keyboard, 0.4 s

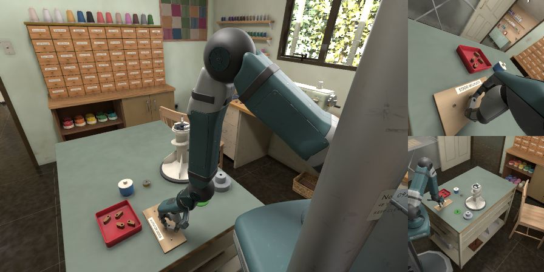R -104 607 485, 1 100 0, -88 1 47, 15, tips 15 26 124, 15 68 125, 6 43 72. Base. Camera 635, 1 46 89, 100 -2 0

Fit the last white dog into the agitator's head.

> r10 x15
